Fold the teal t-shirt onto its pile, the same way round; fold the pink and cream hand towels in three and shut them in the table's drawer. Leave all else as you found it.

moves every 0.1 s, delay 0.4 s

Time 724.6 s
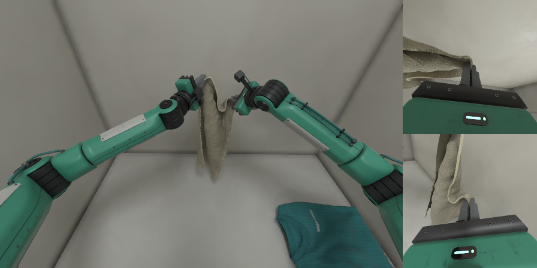C538 R530578410465546581553438558003e616589312 L502556413550477584471405492003e397590321 E500538

L476517503500503500500e486495492
L476515503499502500500e487496492
L476513503e489497493
L478511501e490499493
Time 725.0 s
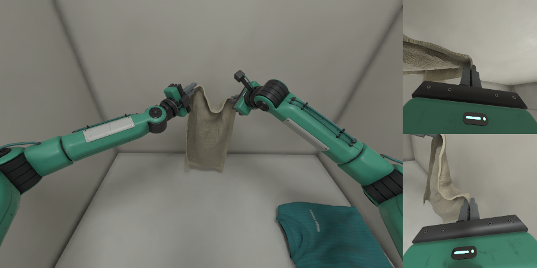C538 R530578410465546581553438558003e616589312 L493565414558479579471404495003e386579318 E500538

L481509500e493503494
L484507501e494502495
L488505500e496500497
L493503499
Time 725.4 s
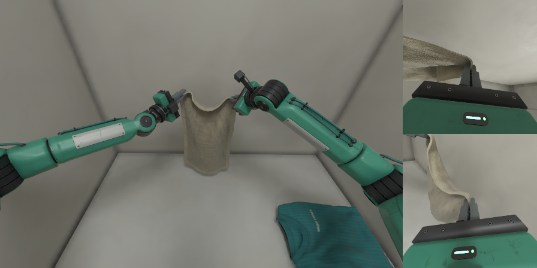C538 R530578410465547581553438558003e616589312 L483572416560479577471404497003e379576314 E500538

L497501499
hold
hold
hold
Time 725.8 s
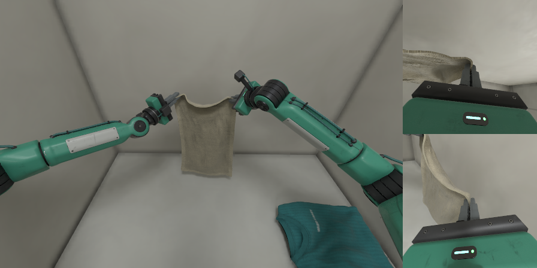C538 R530578410465547581553438558003e617589312 L476576417560479577471404497003e375576311 E500538

hold
L501498498
L502498498
hold
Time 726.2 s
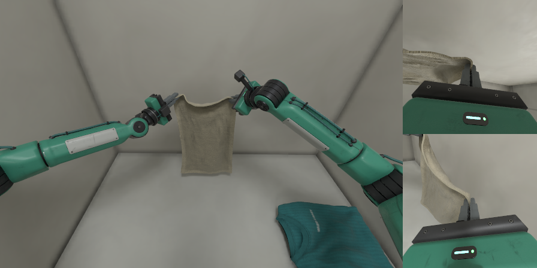C538 R530578410465546581553438558003e616589312 L476576417560479577471404497003e375576311 E500538

hold
hold
hold
hold
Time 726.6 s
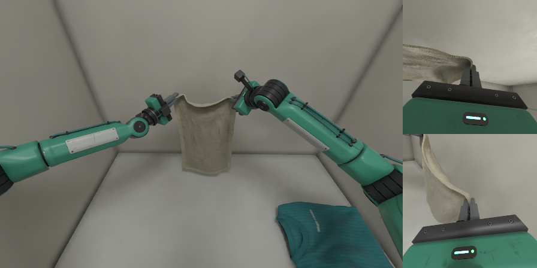C538 R530578410465546581553438558003e616589312 L476576417560479577471404497003e375576311 E500538

hold
hold
hold
hold
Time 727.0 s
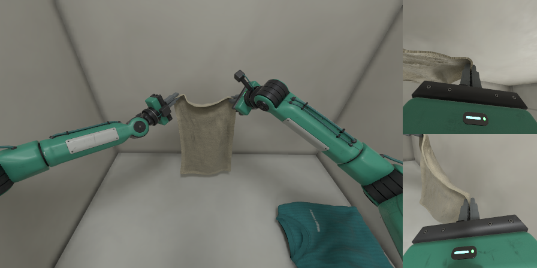C538 R530578410465547581553438558003e616589312 L476576417560479577471404497003e375576311 E500538

hold
hold
hold
hold
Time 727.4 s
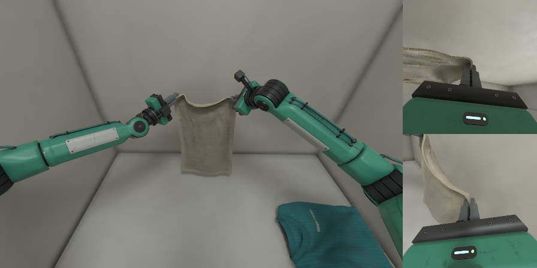C538 R530578410465546581553438558003e616589312 L476576417560479577471404497003e375576311 E500538

hold
hold
hold
hold
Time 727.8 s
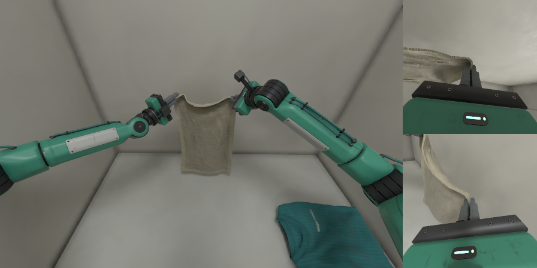C538 R530578410465547581553438558003e616589312 L476576417560479577471404497003e375576311 E500538

hold
hold
hold
hold
